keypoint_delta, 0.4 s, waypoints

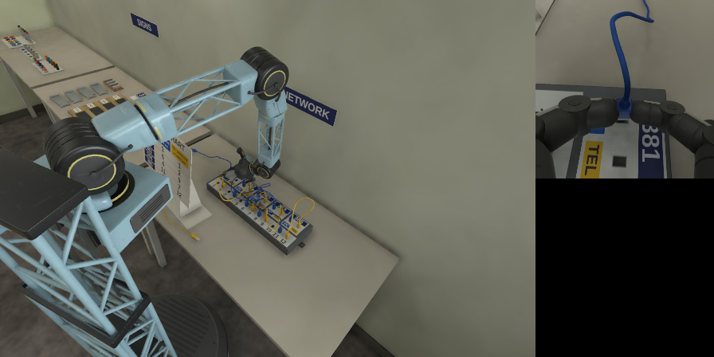R -123 969 1074, -63 58 52, 66 5 75, 8, tips 0 -17 156, 30 104 173, 0 14 159, -30 95 176. Base. Camera 1050, 4 69 73, 100 -6 0

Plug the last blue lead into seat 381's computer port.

R496504499509504508499503495t500513493i500505496m500477485r500500500 B500500500
